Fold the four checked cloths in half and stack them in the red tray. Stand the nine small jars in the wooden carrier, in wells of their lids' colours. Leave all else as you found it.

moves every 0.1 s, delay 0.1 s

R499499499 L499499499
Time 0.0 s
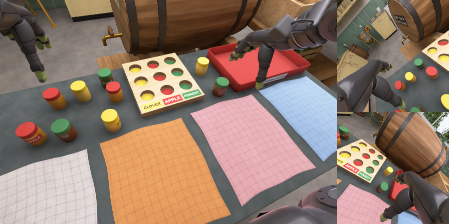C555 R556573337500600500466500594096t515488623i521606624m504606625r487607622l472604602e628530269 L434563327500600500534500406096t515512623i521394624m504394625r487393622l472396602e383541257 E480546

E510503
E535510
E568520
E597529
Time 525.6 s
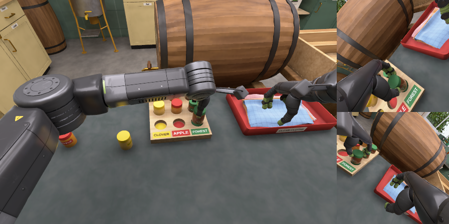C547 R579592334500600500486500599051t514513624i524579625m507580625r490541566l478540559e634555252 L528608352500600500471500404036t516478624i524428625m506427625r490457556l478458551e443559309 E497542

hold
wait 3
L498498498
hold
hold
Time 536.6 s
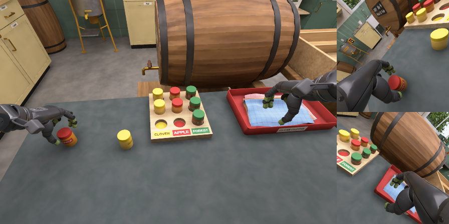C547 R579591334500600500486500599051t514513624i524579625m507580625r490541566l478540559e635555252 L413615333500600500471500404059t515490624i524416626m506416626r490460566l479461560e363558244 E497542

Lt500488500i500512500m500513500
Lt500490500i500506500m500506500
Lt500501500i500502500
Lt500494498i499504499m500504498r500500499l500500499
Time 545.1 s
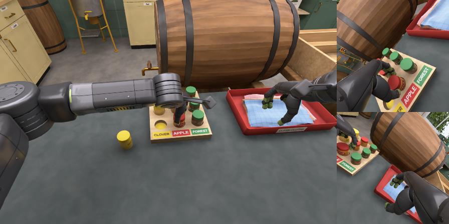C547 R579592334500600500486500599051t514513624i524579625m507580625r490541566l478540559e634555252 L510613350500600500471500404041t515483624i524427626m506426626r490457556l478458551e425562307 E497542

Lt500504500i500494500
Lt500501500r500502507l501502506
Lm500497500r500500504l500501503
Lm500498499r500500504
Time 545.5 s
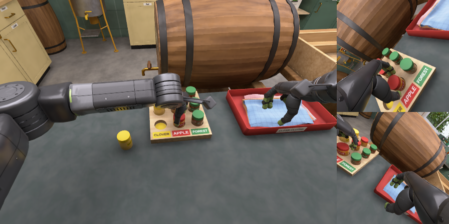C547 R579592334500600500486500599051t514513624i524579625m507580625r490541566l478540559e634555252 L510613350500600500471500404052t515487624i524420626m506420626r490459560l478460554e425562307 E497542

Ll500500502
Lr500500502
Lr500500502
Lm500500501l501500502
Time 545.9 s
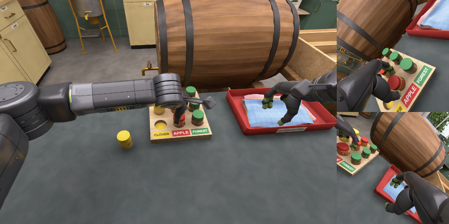C547 R579592334500600500486500599051t514513624i524579625m507580625r490541566l478540559e634555252 L510613350500600500471500404052t515486624i524420626m506419625r490459564l478460558e425562307 E497542

Lr500501501
hold
hold
L499494499m500501500
L499488499
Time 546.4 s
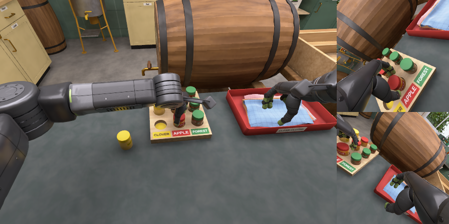C547 R579592334500600500486500599051t514513624i524579625m507580625r490541566l478540559e634555252 L510613350500600500471500404051t515486624i524420626m506419626r490460566l479461559e425562307 E497542

L499480499
L497477498
L488477494
L477480490e478487495
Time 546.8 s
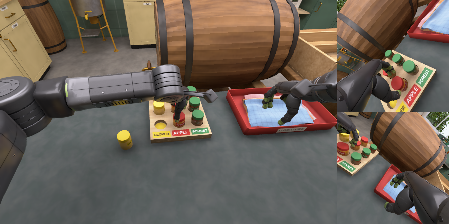C547 R579592334500600500486500599051t514513624i524579625m507580625r490541566l478540559e634555252 L510607350500600500471500404051t515486624i524420626m506420626r490460566l479461559e425559307 E497542

L468488486e469491491
L464494484e465496488
L464498483e465500486
L464500484e466500485
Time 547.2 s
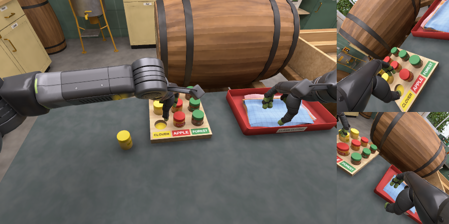C547 R579592334500600500486500599051t514513624i524579625m507580625r490541566l478540559e634555252 L499602345500600501471501404051t515486624i524420626m506420626r490460566l479461559e414555303 E497542

L464500484
L463500484
L463499484
L464499484
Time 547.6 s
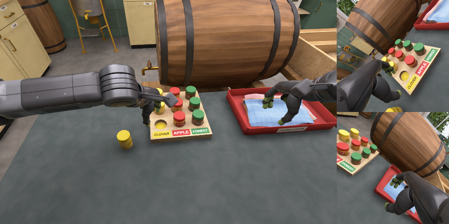C547 R579591334500600500486500599051t514513624i524579625m507580625r490541566l478540559e634555251 L485602339500600500471500404051t515486624i524420626m506420626r490460566l479461559e400555296 E497542

L467499485
L470499487
L473500488e476497478
L477501490
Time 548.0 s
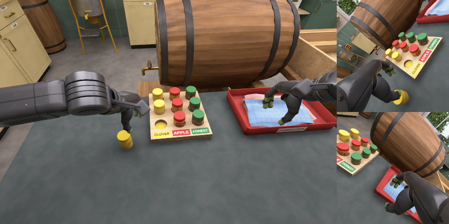C547 R579591334500600500486500599051t514513624i524579625m507580625r490541566l478540559e635555252 L471602333500600500471500404051t515486624i524420626m506420626r490460566l479461559e388556287 E497542

L482503492
L487506494
L492507496
L496507498
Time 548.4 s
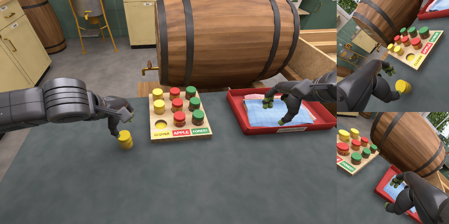C547 R579592334500600500486500599051t514513624i524579625m507580625r490541566l478540559e635555252 L464603330500600500471500404051t515486624i524420626m506420626r490460566l479461559e381556281 E497542

hold
hold
hold
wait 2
L499502500t500504500i500496500m500496500
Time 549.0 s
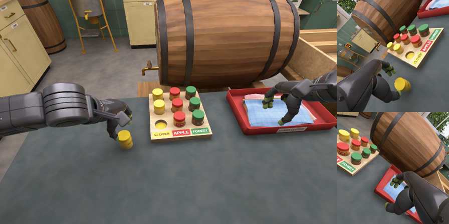C547 R579592334500600500486500599051t514513624i524579625m507580625r490541566l478540559e635555252 L463605330500600500471500404051t515486624i524420626m506420626r490460566l479461559e381557280 E497542

L499505500
L499508499
L500509499
L500511499
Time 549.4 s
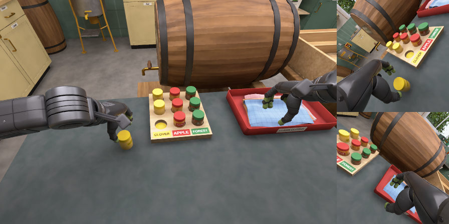C547 R579592334500600500486500599051t514513624i524579625m507580625r490541566l478540559e635555252 L463608330500600500471500404058t515490624i524417626m506417626r490460566l479461559e381558280 E497542

L500512499
L499511500
L499510500
L499509499
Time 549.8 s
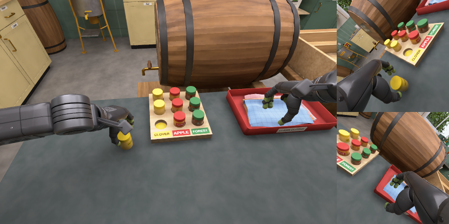C547 R579592334500600500486500599051t514513624i524579625m507580625r490541566l478540559e635555252 L463613330500600500471500404058t515490624i524416626m506416626r490460566l479461559e381561280 E497542

L499506499
L499503499
hold
L500501499
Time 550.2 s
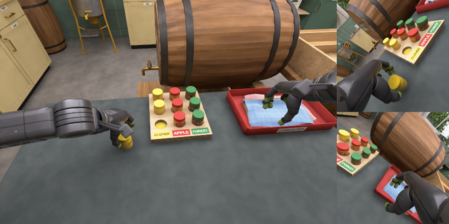C547 R579592334500600500486500599051t514513624i524579625m507580625r490541566l478540559e635555252 L463615330500600500471500404058t515490624i524416626m506416626r490460566l479461559e381562280 E497542

hold
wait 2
Lt500496500i500502500m500503500
Lt500491500i500507500m500509500
Lt500488500i500511500m500512500
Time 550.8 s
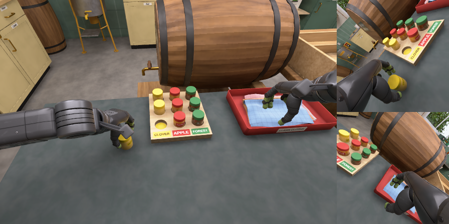C547 R579592334500600500486500599051t514513624i524579625m507580625r490541566l478540559e635555252 L463615330500600500471500404058t515489624i524417626m506417626r490460566l479461559e381563280 E497542

Lt500489500i500512500m500511500
Lt501497499i500503499m500502499
Lt501490498i499502499m500503498r500500498l500500498
Lt502482496i499506498m500507497r500500497
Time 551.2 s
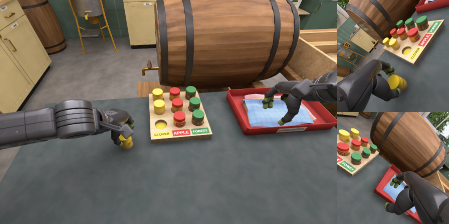C547 R579592334500600500486500599051t514513624i524579625m507580625r490541566l478540559e635555252 L463615330500600500471500404040t515481624i524427626m506426625r490460566l479461559e381563280 E497542

Lt501480495i499509498m500509497l500500497
Lt501480495i499511498m500512497r500500497
Lt500487498i499508499m500509498r500500497l501499498
Lr500500497l501499498
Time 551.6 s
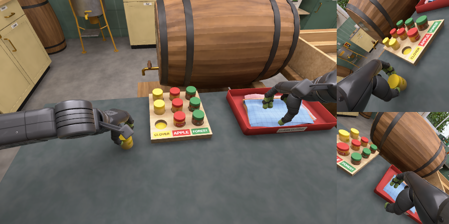C547 R579592334500600500486500599051t514513624i524579625m507580625r490541566l478540559e635555252 L463616330500600500471500404037t515479624i524427625m507427625r490460562l479460556e381563280 E497542

Lr500500497l501499498
Lt501485497l500500498
Li499506499r500499497l500500498
hold
Ll500499498
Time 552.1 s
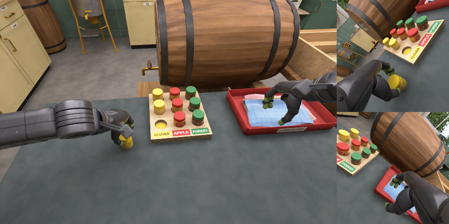C547 R579592334500600500486500599051t514513624i524579625m507580625r490541566l478540559e635555252 L463615330500600500471500404037t515479624i524427625m507427625r490460558l479460553e381563280 E497542

hold
Lt500485497r499499499
hold
hold
L499494499
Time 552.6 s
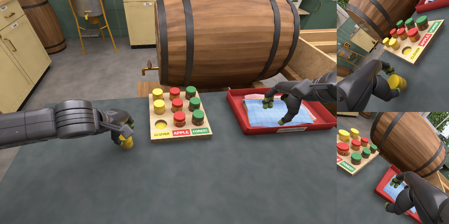C547 R579592334500600500486500599051t514513624i524579625m507580625r490541566l478540559e635555252 L463615330500600500471500404037t515479624i524427625m507427625r490458556l478458551e381563280 E497542

L499489499
L499482500
L500478500e499487501
L505473503t501484497i499507499r500499499e503484506
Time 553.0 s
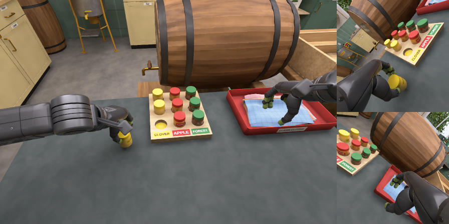C547 R579592334500600500486500599051t514513624i524579625m507580625r490541566l478540559e635555252 L463611330500600500471500404037t515479624i524427625m507427625r490458556l478458551e381561280 E497542

L511472506t501482496i499508499m499509498
L519480511t501480495i499509498m499510497
L526489515t502479495i499510498m500511497
L529496518
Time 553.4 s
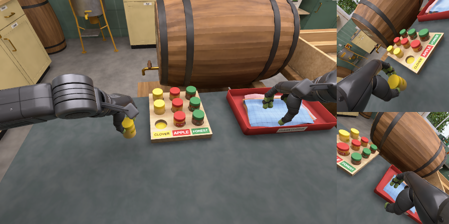C547 R579591334500600500486500599051t514513624i524579625m507580625r490541566l478540559e635555252 L469602333500600500471500404037t514479624i524427626m506427625r490457556l478458551e384556284 E497542

L530498518
L529499517
L528499516e529498520
L526499515e526497517
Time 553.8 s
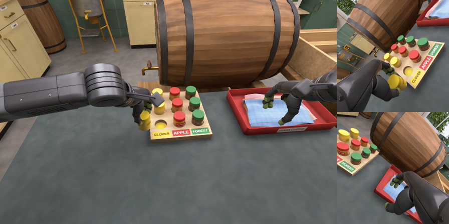C547 R579591334500600500486500599051t514513624i524579625m507580625r490541566l478540559e634555251 L481602340500600500471499404037t515479624i524428626m507427625r490457556l478458551e396556294 E497542

L524499514e523498514
L520502512
L516505509
L511509506
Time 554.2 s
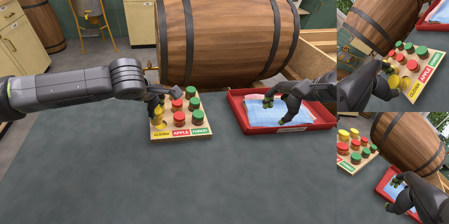C547 R579592334500600500486500599051t514513624i524579625m507580625r490541566l478540559e634555251 L491603347500600500471500404037t515479624i524428626m507427625r490457556l478458551e407556301 E497542

L506510503
L501509501
L500506499
L499503499
